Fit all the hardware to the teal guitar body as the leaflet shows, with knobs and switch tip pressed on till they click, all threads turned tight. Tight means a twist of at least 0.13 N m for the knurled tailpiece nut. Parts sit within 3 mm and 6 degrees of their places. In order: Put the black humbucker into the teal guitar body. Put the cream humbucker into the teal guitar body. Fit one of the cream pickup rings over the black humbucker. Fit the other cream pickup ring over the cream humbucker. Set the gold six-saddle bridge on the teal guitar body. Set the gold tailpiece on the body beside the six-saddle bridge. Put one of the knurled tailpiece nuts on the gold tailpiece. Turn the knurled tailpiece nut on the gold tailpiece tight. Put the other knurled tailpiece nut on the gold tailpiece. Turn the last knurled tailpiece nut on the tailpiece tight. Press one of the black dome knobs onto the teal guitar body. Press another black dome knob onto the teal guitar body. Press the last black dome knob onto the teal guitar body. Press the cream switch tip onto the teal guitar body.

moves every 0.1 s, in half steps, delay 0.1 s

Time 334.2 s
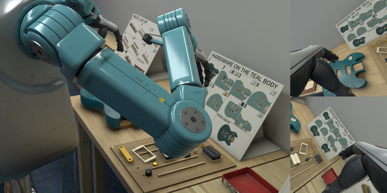C525 R529606494500600500570500572096t515488623i521606624m504606625e515595414 L466606570500600500430500428096t515512623i521394624m504394625e386576585

hold
R500484500 L499486501
R500460500 L494462503
R500446500e521474519 L481442512
R500448500e525462512 L462434524
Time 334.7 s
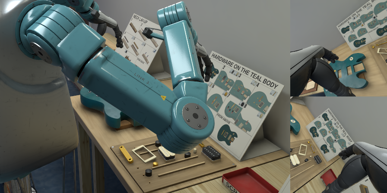C525 R529599494500600500570500572096t515488623i521606624m504606625e517592417 L465598571500600500430500428096t515512623i521394624m504394625e385572586

R500464500e520466504 L441440536
L425452545
L419468551
L415484552
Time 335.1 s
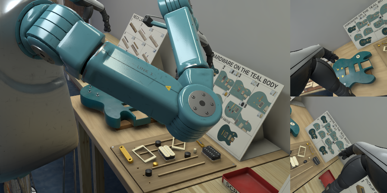C525 R529595494500600500570500572096t515488623i521606624m504606625e520588417 L453589579500600500430500428096t515512623i521394624m504394625e375568589

R500500500 L412494555
L412498555
L418500549
L426500544
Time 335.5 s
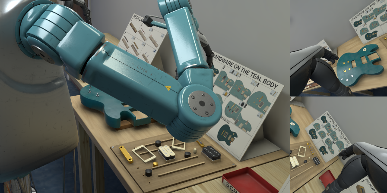C525 R529595494500600500570500572096t515488623i521606624m504606625e520588417 L432587592500600500430500428096t515512623i521394624m504394625e347564587

L441500536
L455500528
L472500520
L488500508500500500500
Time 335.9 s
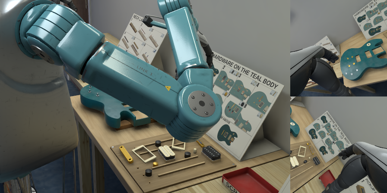C525 R529595494500600500570500572096t515488623i521606624m504606625e520588417 L423587598500600500430500428096t515512623i521394624m504394625e336561583

hold
hold
hold
B501502500
B503507498
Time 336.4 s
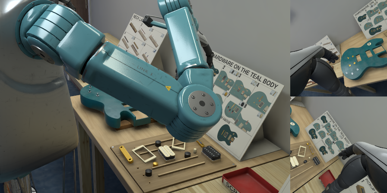C525 R529595494500600500570500572096t515488623i521606624m504606625e520588417 L422587599500600500430500428096t515512623i521394624m504394625e335560583

B505514496
B508521494
B510528493
B513534491
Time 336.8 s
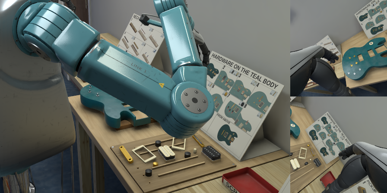C525 R526595501500600500571500571096t515488623i521606624m504606625e515588424 L420587607500600500429500429096t515512623i521394624m504394625e333560592

B515540490
B517545488
B519550487
B521554486
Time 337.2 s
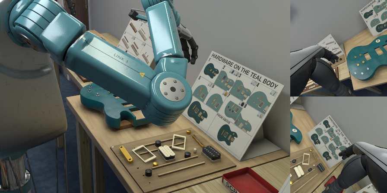C525 R518595515500600500573500568096t515488623i521606624m504606625e504588439 L417587625500600500427500432096t515512623i521394624m504394625e328560614

B522558485
B523561484
B525564483
B525565483
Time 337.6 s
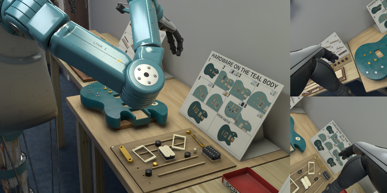C525 R510595533500600500576500565096t515488623i521606624m504606625e495588454 L413587647500600500424500435096t515512623i521394624m504394625e325560635

B525566483
B526566482
B526565482
B525564483
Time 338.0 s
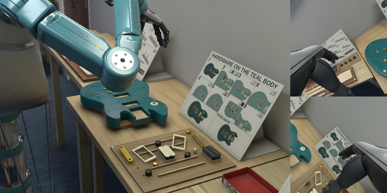C525 R499595559500600500580500560096t515488623i521606624m504606625e478588484 L409587679500600500420500440096t515512623i521394624m504394625e321560676

B524562484
B523560485
B521556485
B519552486
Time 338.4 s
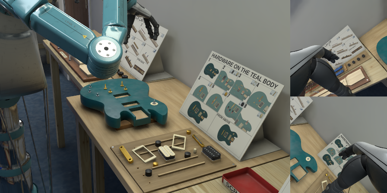C525 R492595581500600500583500556096t515488623i521606624m504606625e467588507 L408587705500600500417500444096t515512623i521394624m504394625e319560706

B518547487
B516542489
R501500498 B514536491
B511530492
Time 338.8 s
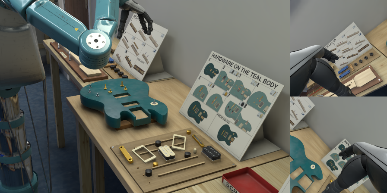C525 R487595596500600500585500553096t515488623i521606624m504606625e460588523 L408587723500600500415500447096t515512623i521394624m504394625e319560727

B509524494
B507518495
B504511497
hold
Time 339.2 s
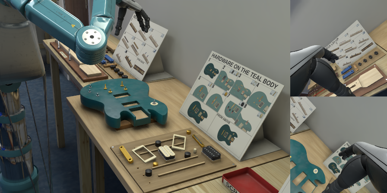C525 R485595603500600500585500552096t515488623i521606624m504606625e457588530 L408587731500600500415500448096t515512623i521394624m504394625e319560737

hold
hold
hold
hold
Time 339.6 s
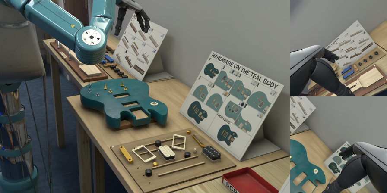C525 R486595602500600500585500552096t515488623i521606624m504606625e457588530 L408587730500600500415500448096t515512623i521394624m504394625e319560736

hold
hold
hold
R500504500 L500504500
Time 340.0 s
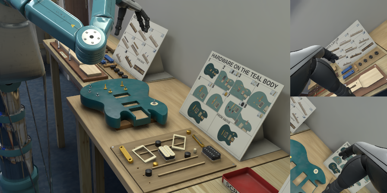C525 R485595602500600500585500552096t515488623i521606624m504606625e457588530 L408587730500600500415500448096t515512623i521394624m504394625e319560737

R500510500e500510500 L500512500e502516501
R500522500e503520499 L500522500e504530500
R500532500e504532500 L500532500e504542500
R502540501e504540500 L502540501e503548502
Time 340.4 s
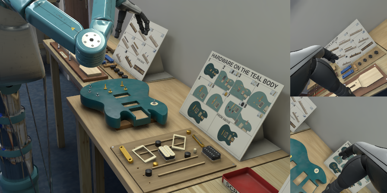C525 R485598602500600500585500552096t515488623i521606624m504606625e457590530 L408591730500600500415500448096t515512623i521394624m504394625e319563737

R502548501e503546499 L502548501e503552502
R500556500e499550497 L500556500e502554501
R500558500e499550494 L500558500e500554500
R500550500e501546498 L500550500e502550501
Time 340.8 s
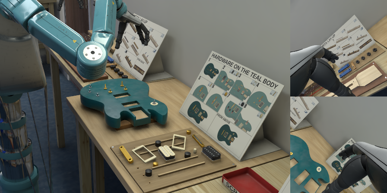C525 R486611602500600500585500552096t515488623i521606624m504606625e457602529 L408603730500600500415500448096t515512623i521394624m504394625e320577737

R500544500e504542500 L500544500e503546502
R500544500e504542500 L500542500e503546502
R500546500e504544500 L500544500e503546502
R500546500e504544500 L500546500e502546504
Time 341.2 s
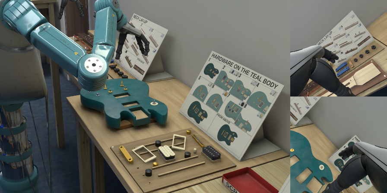C525 R486620602500600500585500552096t515488623i521606624m504606625e458612529 L408613730500600500415500448096t515512623i521394624m504394625e320587737

R500544500e506544502 L500546500e502546504
R500544500e506544502 L500544500e502546504
R500544500499500502500e506544502 L500544500499500502500e502544504
R500544500e504542500 L500544500e502542504
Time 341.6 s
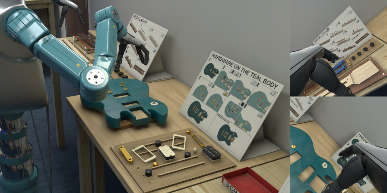C525 R486629602500600500585500552096t515488623i521606624m504606625e459619529 L408621730500600500415500448096t515512623i521394624m504394625e320595738

R500542500e506540499 L500542500e501540503
R500540500e506540499 L500540500e501542503
R500538500e507538500 L500538500e501540503
R500540500e506538499 L500542500e500540504
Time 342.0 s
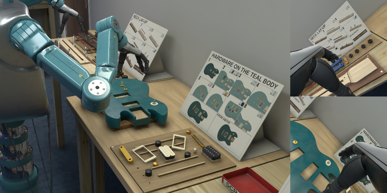C525 R486638602499600500585501552096t515488623i521606624m504606625e460628529 L408630730499600500415499448096t515512623i521394624m504394625e321604739

R500540500e506540499 L500538500e500538504
R500538500e506538499 L500538500e500538504
R500536500e507534497 L500536500e498536503
R500530500e508532498 L500532500e500534504
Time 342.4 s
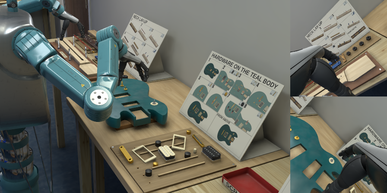C525 R486647602499600500585501552096t515488623i521606624m504606625e461638528 L408640730499600500415499448096t515512623i521394624m504394625e321614739

R500522500501500498500e513528501 L500522500501500498500e504532505
L498510499e501522503
hold
R498498499
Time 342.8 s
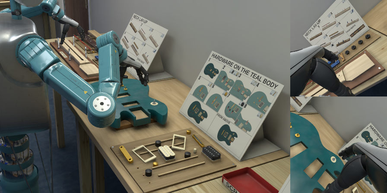C525 R486650602500600500585500552096t515488623i521606624m504606625e463641528 L408642730500600500415500448096t515512623i521394624m504394625e321618740

L500502500
hold
hold
E490499
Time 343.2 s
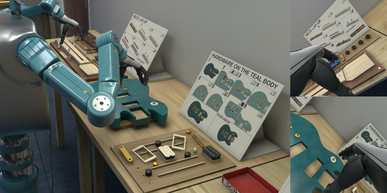C525 R486650602500600500585500552096t515488623i521606624m504606625e463641528 L408642730500600500415500448096t515512623i521394624m504394625e321618740

E464495
E431490
E403486
E390484
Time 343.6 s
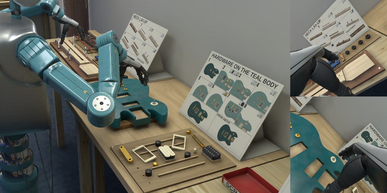C525 R485650602500600500585500552096t515488623i521606624m504606625e463641528 L408642730500600500415500448096t515512623i521394624m504394625e321618740

E397485
E423489
hold
hold
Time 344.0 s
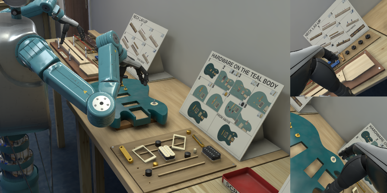C525 R485650602500600500585500552096t515488623i521606624m504606625e463641528 L408642730500600500415500448096t515512623i521394624m504394625e321618740

hold
hold
hold
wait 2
R519500483t500505501i500495501m500495500e492472464
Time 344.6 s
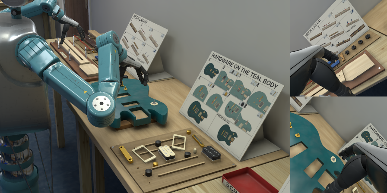C525 R485650602500600500585500552096t515488623i521606624m504606625e463641528 L408642730500600500415500448096t515512623i521394624m504394625e321618740

R542500463t500510501i500490501m500489500e482452437
R562500442500502500500t500511501i500488501m500488500
R574500433t500513500i500488500m500488500e464464438
R581500428500502500500t500512500i500489500m500488500e465482452
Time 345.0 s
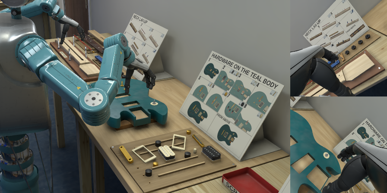C525 R497650591499600500586501552078t515500624i521592626m504594625e457632515 L408642730500600500415500448096t515512623i521394624m504394625e321618740

R583500424500504498500t500512500i500489500m500488500e472490468
R583502422t500502500i500500499m500497500
R583500424t500511500i500494500m500498500
R583500424498502500500t500501500i500498500m500498500
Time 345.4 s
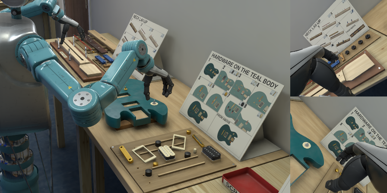C525 R514650575500600500586500550060t515510624i521585625m504585625e452630510 L408642730500600500415500448096t515512623i521394624m504394625e321618740

R583500424498504500500t500504500i500494500m500495500
R583500426t500501500m500495500
R583500426500504498500t501513498i500492499m500497499
R583500424t500501500i500499500m500498500
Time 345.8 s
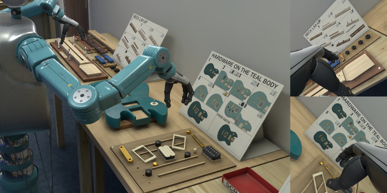C525 R530650560499600500587501549051t515514624i521579625m504580625e454628510 L408642730500600500415500448096t515512623i521394624m504394625e321618740

R583502426
R583510426498502498500
R580522431498504498500
R566550441
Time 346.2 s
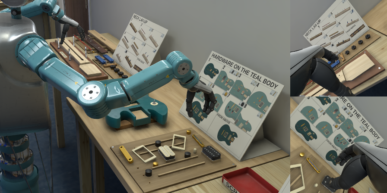C525 R547651543500600500588500547049t515515624i521579625m504579625e460627516 L408642730500600500415500448096t515512623i521394624m504394625e321618740

R553574454
R536586472498502498500
R519586487
R508572495498502500500
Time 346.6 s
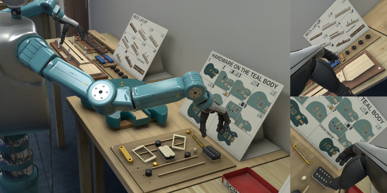C525 R557669534500600500589500546049t515515624i521579625m504579625e466630525 L408642730500600500415500448096t515512623i521394624m504394625e321618740

R504552498
R502528502
R500510502
hold
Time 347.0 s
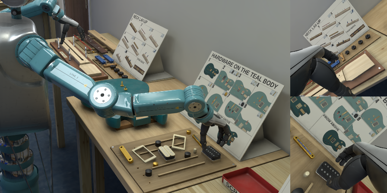C525 R557676534500600500589501545049t515515624i521579625m504579625e467632527 L408642730500600500415500448096t515512623i521394624m504394625e321618740

hold
R500516500
R500532498502502498500
R500536500
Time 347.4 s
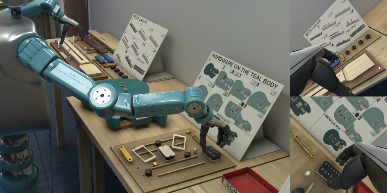C525 R557679534500600500589500545049t515515624i521579625m504579625e466634527 L408642730500600500415500448096t515512623i521394624m504394625e321618740

R500528500500500500500
R500516500
R500506500
hold
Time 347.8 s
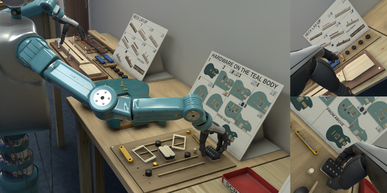C525 R557683534500600500589500545049t515515624i521579625m504579625e466635528 L408642730500600500415500448096t515512623i521394624m504394625e321618740

hold
Rt500502500i500497500m500497500
Rt500505500i500495500m500495500
Rm500495500
Rt500505500i500495500m500495500
Rt500504500i500495500m500495500
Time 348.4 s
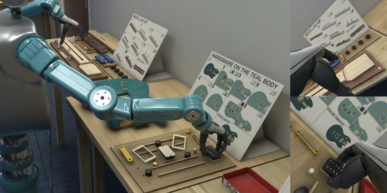C525 R557683534500600500589500545041t515519624i521574625m504574625e466635528 L408642730500600500415500448096t515512623i521394624m504394625e321618740

Rt500504500m500495500
Rt500501500i500495500m500498500
Rt500505499i500498499m500499499
Rt501512498i500495499m500497499
Rt501517496i500492498m500496498
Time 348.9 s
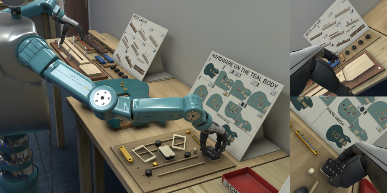C525 R557683534500600500589500545035t515521624i521571625m504571625e466635528 L408642730500600500415500448096t515512623i521394624m504394625e321618740

R500496500m500495498
R500474500t501516497i499489498m500493499
R498446502500498500500t501515497
R491420511500486500500
